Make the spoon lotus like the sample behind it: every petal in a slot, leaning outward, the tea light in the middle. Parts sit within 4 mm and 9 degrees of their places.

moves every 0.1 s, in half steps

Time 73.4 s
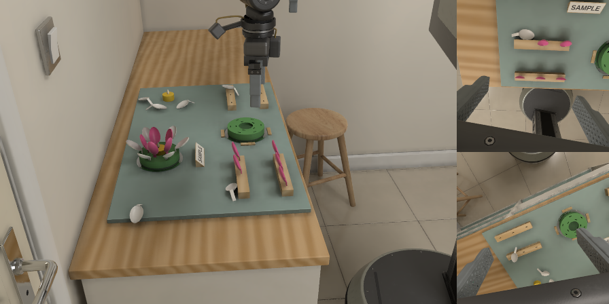C531 R540587583500600500486500401110e577514632 L511609490500600500514500599110e553524448

hold
R500506500 L500506500
R500520500e500518500 L500520500e500520500
R500536500e500536500 L500536500e500536500
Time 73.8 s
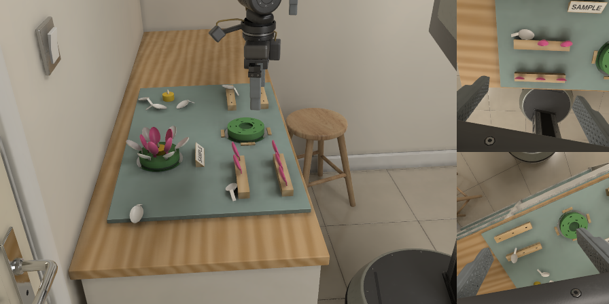C531 R540589583500600500486500401110e576515632 L511611490500600500514500599110e553525448

R500548500e499548501 L500548500e500548500
R500550500e499550501 L500550500e499548499
R500546500e500546500 L500546500e500546500
R500532500e504536499 L500532500e503536500
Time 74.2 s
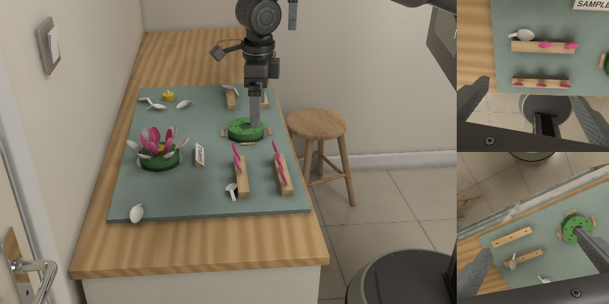C531 R540600583500600500486500401110e576525632 L511622490500600500514500599110e553535448

hold
hold
R503500500
hold
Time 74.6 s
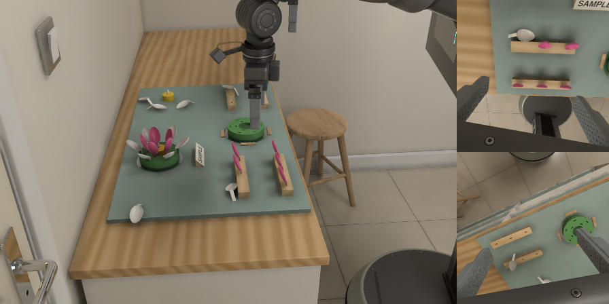C531 R540600583500600500486500401110e577527632 L511622490500600500514500599110e553537448

hold
L500502500
B501500504
B503500512
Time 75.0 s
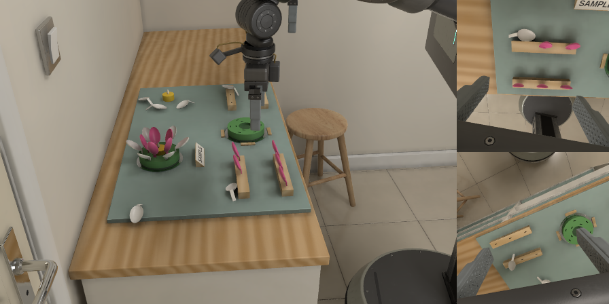C531 R540600582500600500487500401110e576527632 L511623489500600500513500599110e553537447

B507500524
R497500497 B510500535
L497502494 B512500545
R497500494 B514501553
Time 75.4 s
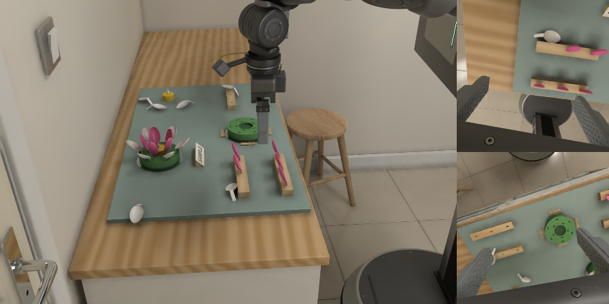C531 R530601568500600500498500400110e564527623 L513623472500600500502500600110e559537438

B517501561
L503500497 B519501566
B521501573
B521502576
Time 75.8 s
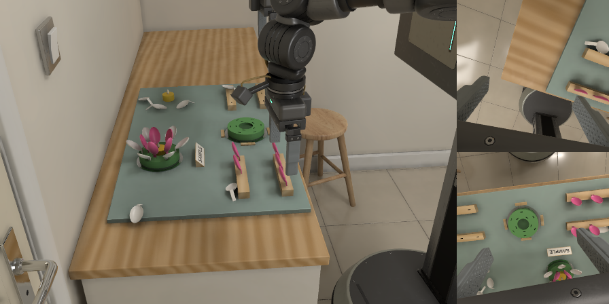C531 R519600540500600500519500402110e540527602 L522623443500600500481500598110e573537419

R500500497 B522502579
R502500496 B522502577
B521502574
B520502572
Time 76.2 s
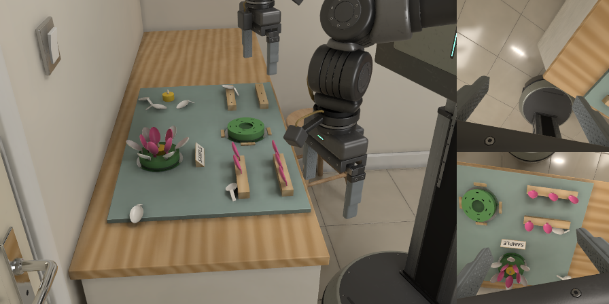C531 R513601506500600500542500409110e519527571 L539623412500600500458500591110e594537401

B519501569
B517501562
B515501555
R501498504 B513501547
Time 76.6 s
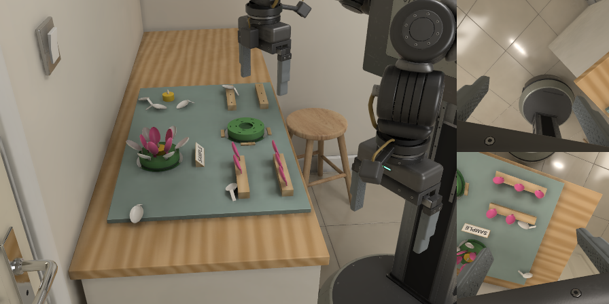C531 R514601479500600500558500418110e508527543 L556623392500600500442500582110e614537391

L500498503 B511501537
B508501526
R498500504 B504501516
R498500504 L496498504 B502500503
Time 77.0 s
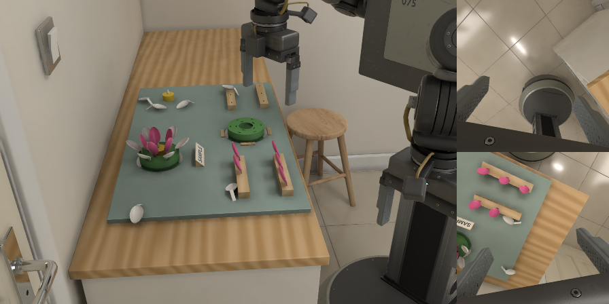C531 R515601470500600500563500423110e504527530 L564623385500600500437500578110e623537388

L498498504 B507500487
B516500468
R493502501 L493502501 B523499452
R487506501 B527499444
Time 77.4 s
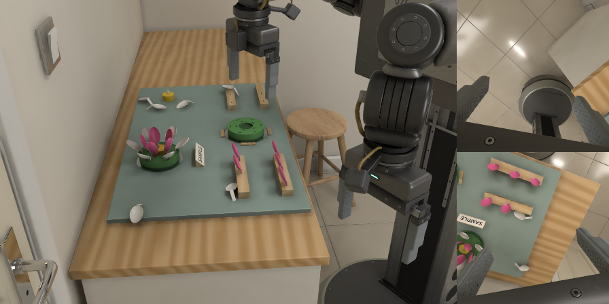C531 R504600478500600500555500416110e500527537 L543623389500600500445500584110e607537386

B526499447
B520500458
B510500475
R513494499
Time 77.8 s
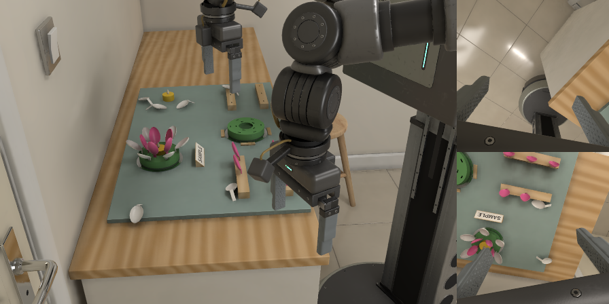C531 R492601488501600500546500411110e495527549 L522623395501600500454500589110e582537385

R512494495 L513496496
hold
hold
hold
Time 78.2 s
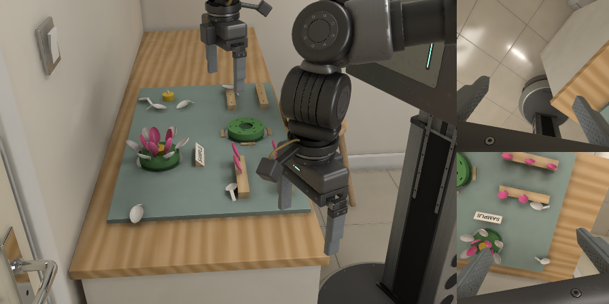C531 R494600487500600500546500411110e495527548 L524623394500600500454500589110e583537385

hold
hold
hold
hold
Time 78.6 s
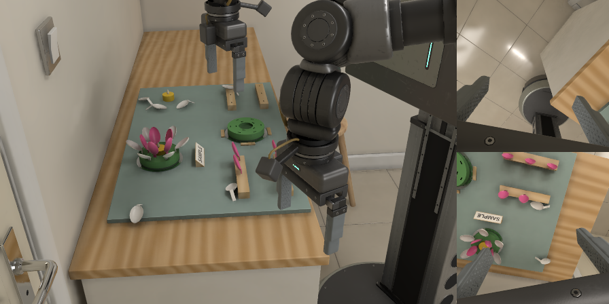C531 R494600487500600500546500411110e495527548 L524623395500600500454500589110e583537385

hold
R499504499500498500492
R502518496500488500500e502500496
R503538489500474500475e503498489
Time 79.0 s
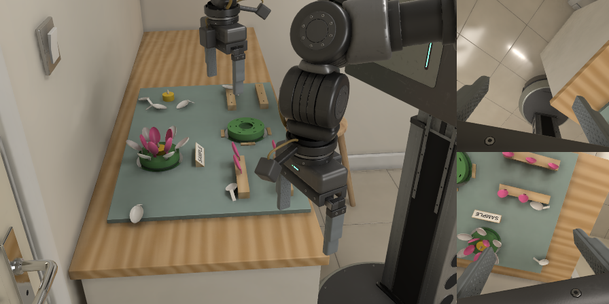C531 R494603486500600500551500414095e495527548 L524623395500600500454500589110e583537385

R504568480500456500500e504504478
R503596473500440500477e496524466
R503614468500428500500e490548456
R503622465500422500474e487562450
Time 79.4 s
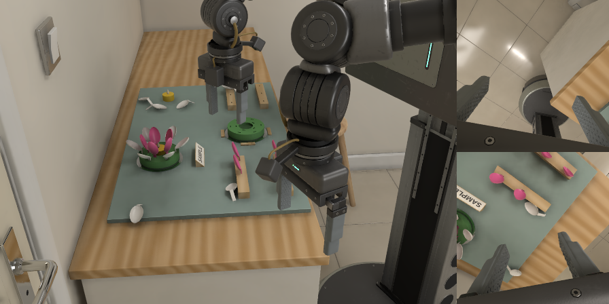C531 R494619482500600501578500437065e494531541 L524623395500600500454500589110e583537385

R503624465500420500500e489568446
R505622466499422501480e493566447
R505616469497430500500
R504608475499440499497
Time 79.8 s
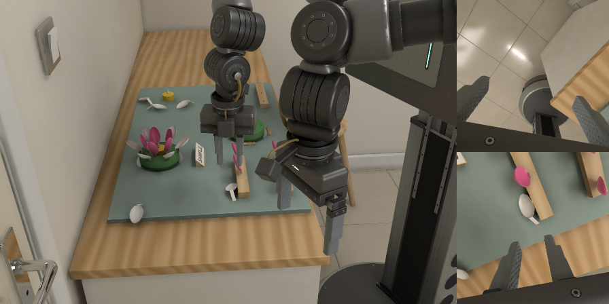C531 R495646474501600500600499490028e493545530 L524623394500600500454500589110e583537385

R501584483500460500500
R500560492499478501500
R500530497
hold
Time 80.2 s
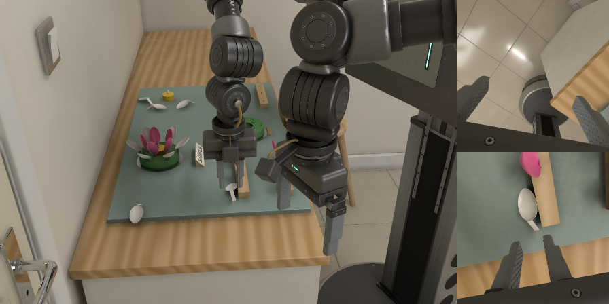C531 R495657473500600500600500505028e493554526 L524623394500600500454500589110e583537385

hold
R500498500500500500500
hold
R500500500
R500508500
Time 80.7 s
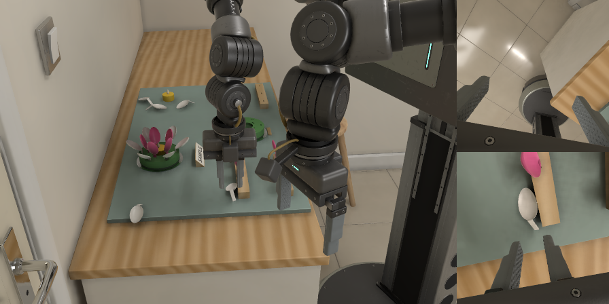C531 R495656473500600500600500505028e493554526 L524623394500600500454500589110e583537385

R500520500
R501532499
R501540499e501524489
R500540500
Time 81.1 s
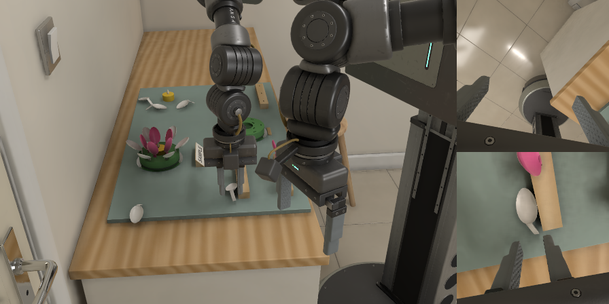C531 R495662472500600500600500505028e492558524 L524623395500600500454500589110e583537385

R500534500
R500524500500500500497
R500514500
R500508500500500500497
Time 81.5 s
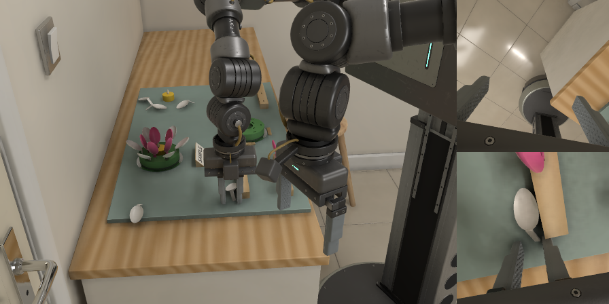C531 R495667472500600500600500505025e492562523 L524623395500600500454500589110e583537385

hold
R500500500500500500497
hold
R500500500500500500497
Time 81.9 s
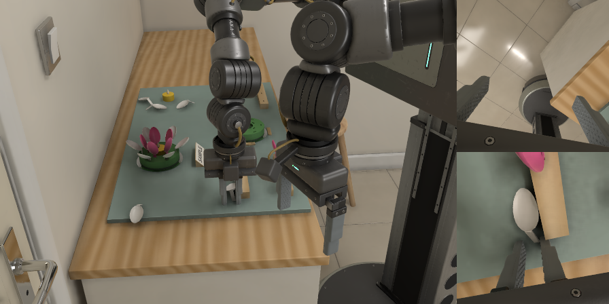C531 R495668472500600500600500505020e492562523 L524623395500600500454500589110e583537385

hold
R501500501500500500497
hold
R500500500500500500497
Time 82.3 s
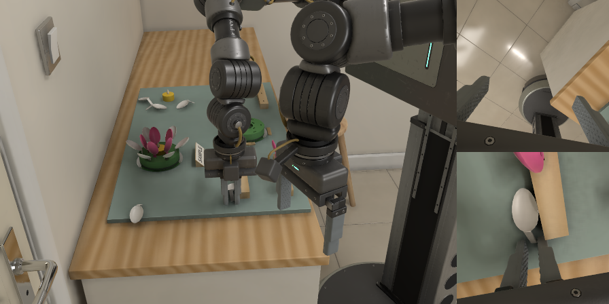C531 R495668472500600500600500505014e492562523 L524623394500600500454500589110e583537385

hold
R500500500500500500497
hold
R500500500500500500497
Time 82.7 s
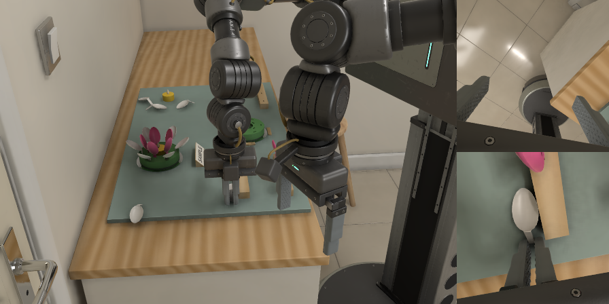C531 R495668472500600500600500505008e492562523 L524623395500600500454500589110e583537385

hold
R499498501500498500500
R494488503500494500500
R489480502500490500500
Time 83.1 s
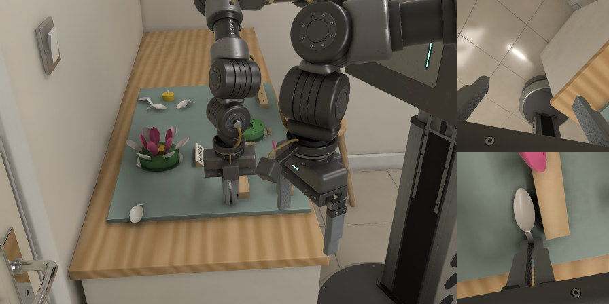C531 R495667472500600500600500506005e492562523 L524623394500600500454500589110e583537385

R483482505500478500507
R480492507500468500500
R478498509499462501500e492504512
R478502509499464501500
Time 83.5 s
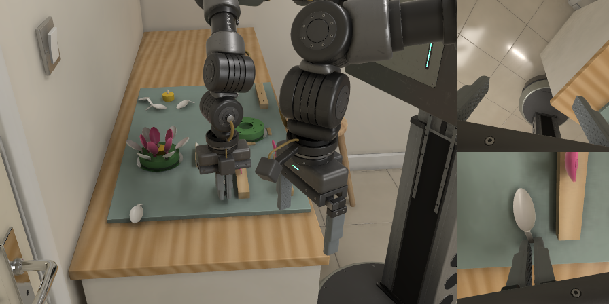C531 R491665473500600500597500525006e492560525 L524623394500600500454500589110e583537385

R484512506500474500500
R491518505500486500500
R499514501
hold
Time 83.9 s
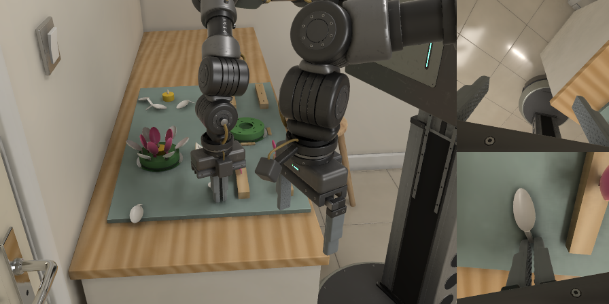C531 R489667474500600500593500537006e491562526 L524623395500600500454500589110e583537385

hold
hold
R500500500500500500518
hold
hold
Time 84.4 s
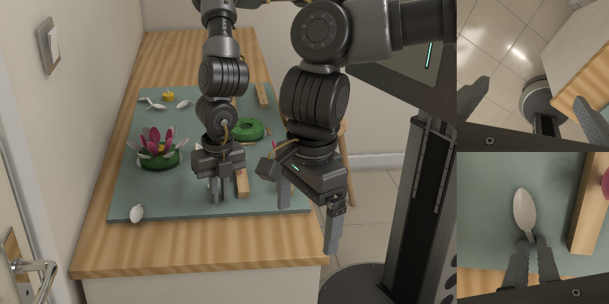C531 R489667474500600500593500537020e491562525 L524623395500600500454500589110e583537385

hold
R501490501
R501470501
R500446500
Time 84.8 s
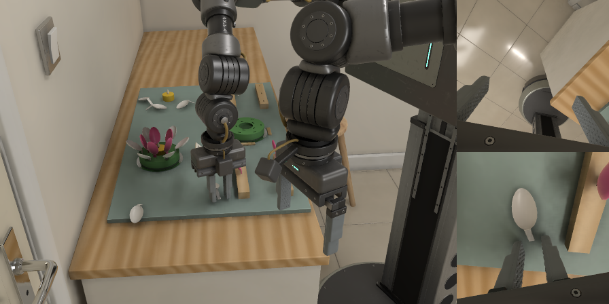C531 R489665475500600500593500537024e491560526 L524623394500600500454500589110e583537385

R500426500
R495410512500506500500
R484398533500518500500e499428547
R468412566500538500503e487436576
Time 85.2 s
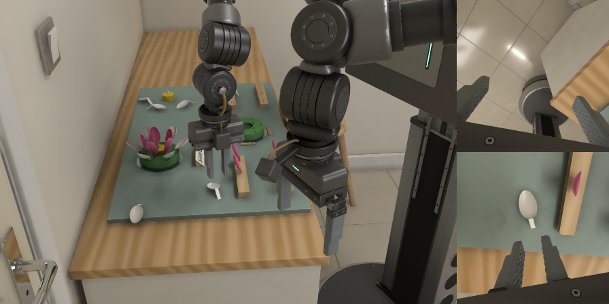C531 R487648477500600500595501532024e491548532 L524623394500600500454500589110e583537385

R456448598499556499500e473464602
R447482620500566497500e465492617
R440498628500570497500e469504622
R440502628500572500500
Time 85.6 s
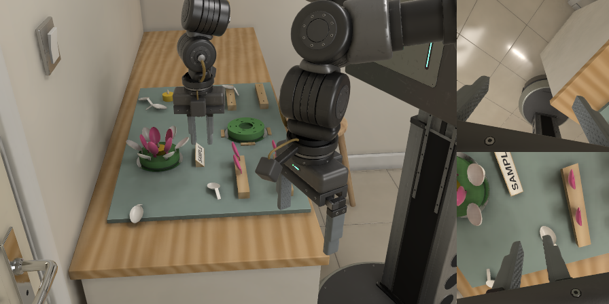C531 R479642495500600499600500497027e485544554 L524623395500600500454500589110e583537385

R442500627500574500500
R443498629500574500503
R442500627500572500500e501510612
R442502627501572501500e508508605
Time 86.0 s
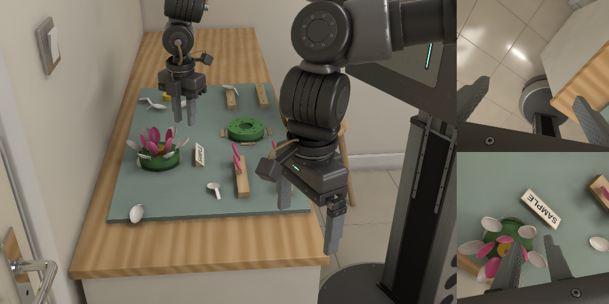C531 R466642524500600498582499443030e483547579 L524623395500600500454500589110e583537385

R442500627501572501500e511512600
R442500627500572500503e516514596
R442500627500572500500
R443500629501572501500
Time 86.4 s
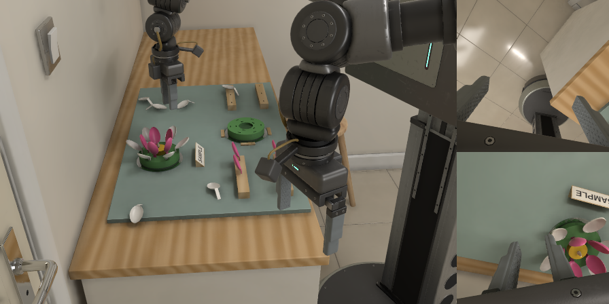C531 R454642549499600499545499411033e486549598 L524623395500600500454500589110e583537385

R442500630501572501500
R442500627501572501500e519516558
R442500627501572501500e517514546
R442498627501572501504e512514535
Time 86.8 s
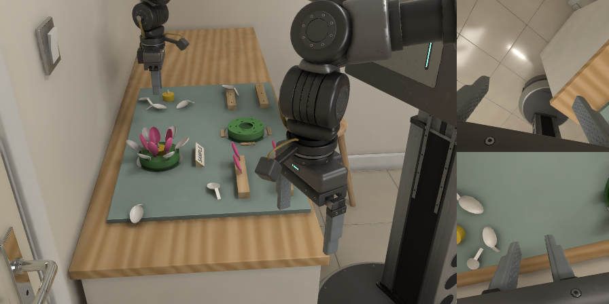C531 R443642575498600500496500400033e490553610 L524623395500600500454500589110e583537385

R442498627501572501500e507516523
R442502624501572501505
R442506624501570501500
R450526606501560501500
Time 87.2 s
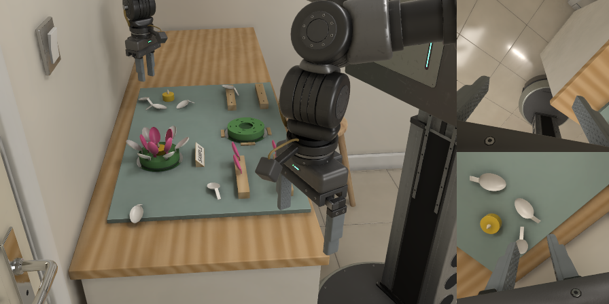C531 R431642600498600501449500414038e490557613 L524623395500600500454500589110e583537385

R462552577501544501500e479558476
R478566544501526501500e483564481
R490566519
R497548505501502501500
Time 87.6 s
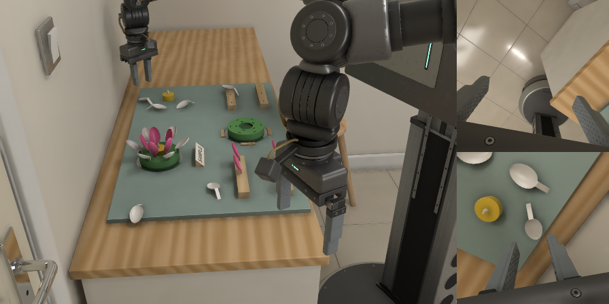C531 R426653612498600501431500428038e487568610 L524623395500600500454500589110e583537385

R500522500501500501500
hold
hold
hold
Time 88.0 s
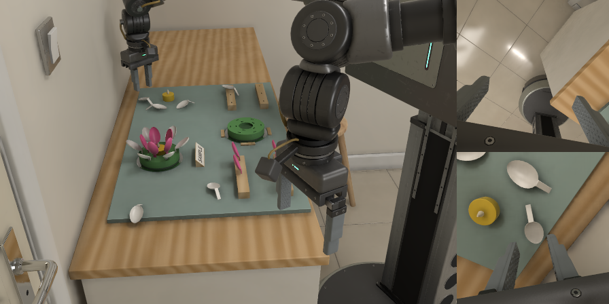C531 R426656612498600502431500428038e487570610 L524623395500600500454500589110e583537385

hold
hold
R499512499
R499526496
R499538496500502500500
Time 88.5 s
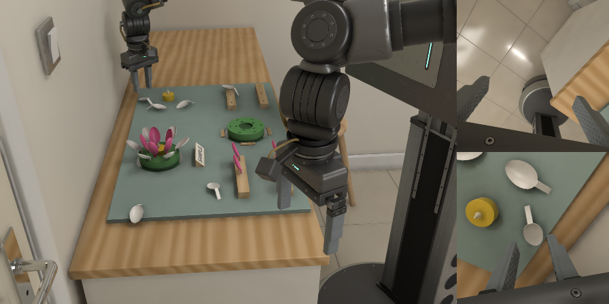C531 R426659611498600502431500428038e487572609 L524623395500600500454500589110e583537385

R499542499
R499538501
R499528501500500500497
R500516500e495520494
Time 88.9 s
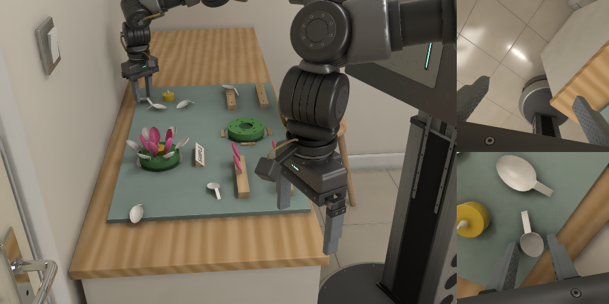C531 R425666611498600502430500428038e486576607 L524623395500600500454500589110e583537385

R501510499e497518497
R500504500500500500497
hold
R500500500500500500497
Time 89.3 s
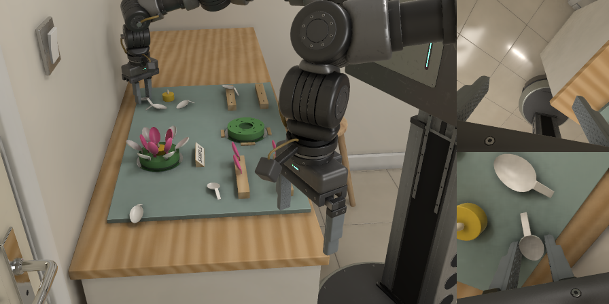C531 R425667611498600502430500428032e485579606 L524623395500600500454500589110e583537385

hold
R503500500500500500497
hold
R500500500500500500497
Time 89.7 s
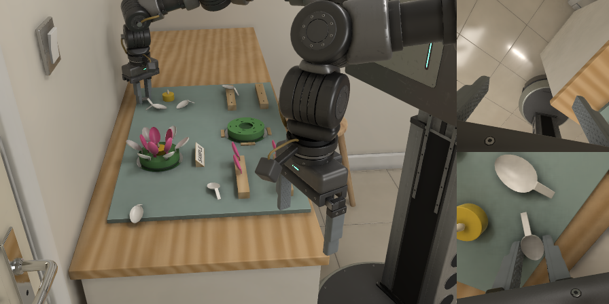C531 R426667611498600502430500428027e486579607 L524623395500600500454500589110e583537385

hold
R500500500500500500497
hold
R500496500500500500497
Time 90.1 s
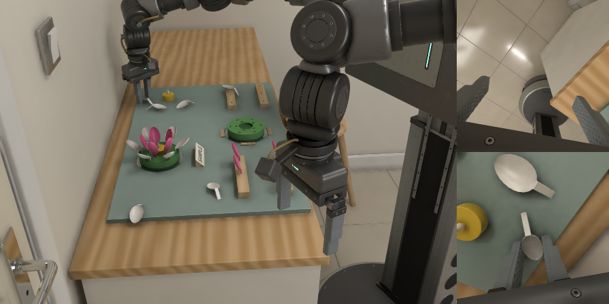C531 R426667611498600502430500428024e486579607 L524623395500600500454500589110e583537385

R501476499501498501500
R507456496501490501497
R525450486503468506500
R544454474507446510497
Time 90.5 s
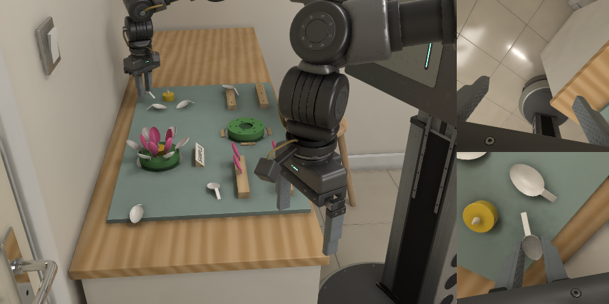C531 R427661610496600503437500422023e488574613 L524623394500600500454500589110e583537385

R557464462508426517500
R568474453506408522500
R578484443503394524500
R584488435499388525497
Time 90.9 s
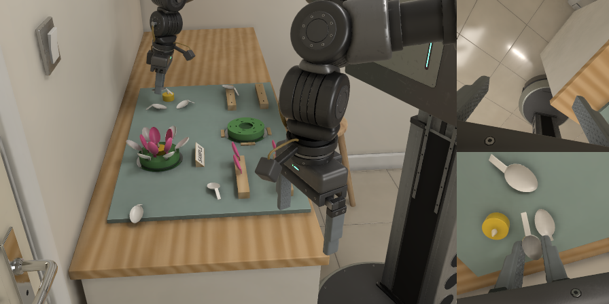C531 R442655600478598499501499400023e502570633 L524623395500600500454500589110e583537385

R589490431494386527500
R593488427487384525500
R596488430483384520500
R599488428479384519500
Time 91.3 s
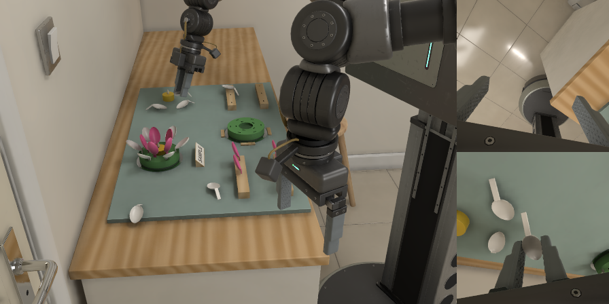C531 R460652586474592471572499430023e518575648 L524623395500600500454500589110e583537385

R603488426475382514500
R605488428473382508500
R607488431470382503500
R610488437469384498500
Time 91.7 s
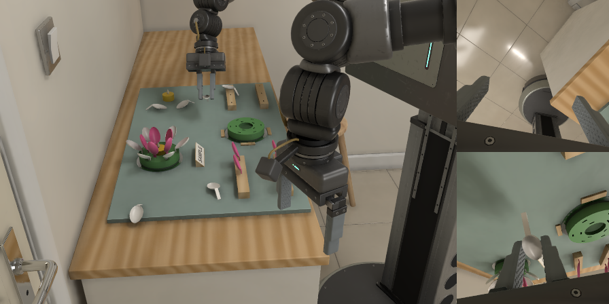C531 R478650574498585447600498493023e524577652 L524623395500600500454500589110e583537385

R612486440469382493500
R614484441472382487500e413480433
R615484445476382482500e389472406
R610484452480382478500e375468376
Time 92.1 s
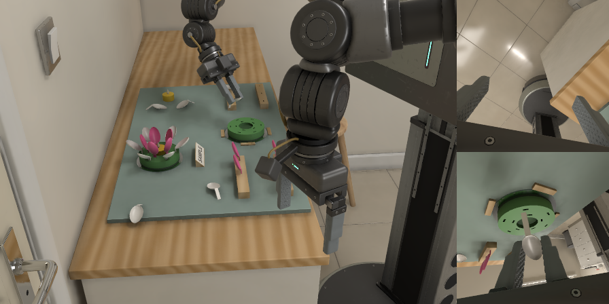C531 R503647562553571453568498574023e510574641 L524622395500600500454500589110e583537385

R609486456484384474500
R596492463490394474500
R579504472496412477500
R555522480498438483500
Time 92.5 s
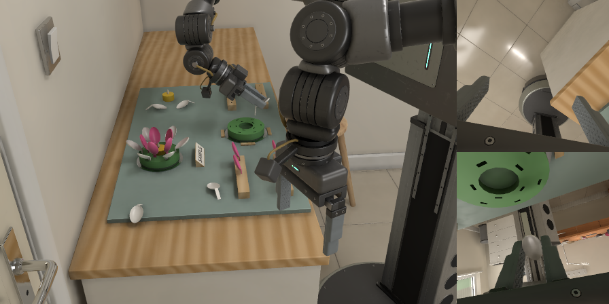C531 R521647555581559496506498600023e488570611 L524623394500600500454500589110e583537385

R532528490501464489500
R511520498
R504508502500496500500
hold
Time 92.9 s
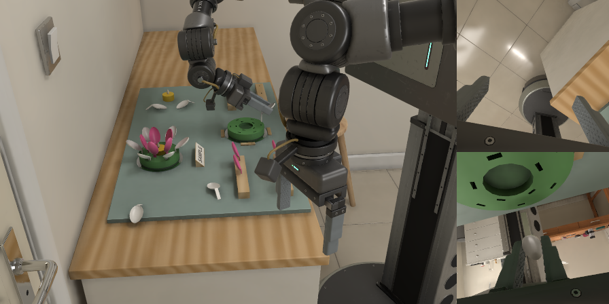C531 R523650555583556505495498600023e483573600 L524623395500600500454500589110e583537385

hold
hold
R499502499
R497508500499500499500
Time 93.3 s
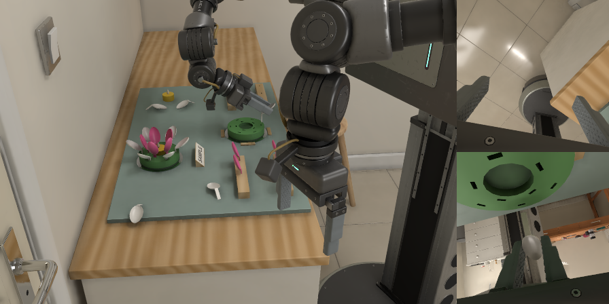C531 R523650554583556505495498600023e483573600 L524623394500600500454500589110e583537385

R497510500
R500510500
R500508500
R500508500
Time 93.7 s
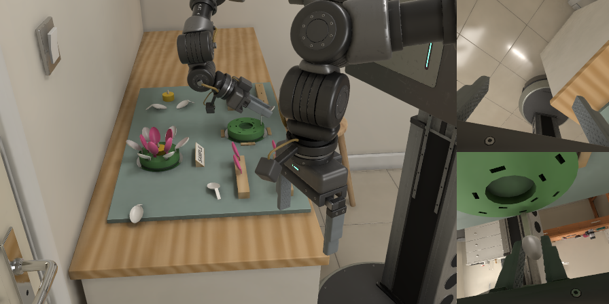C531 R523652554583556505495498600023e483574599 L524623395500600500454500589110e583537385

R500510500
R500512500
R500512500
R500512500
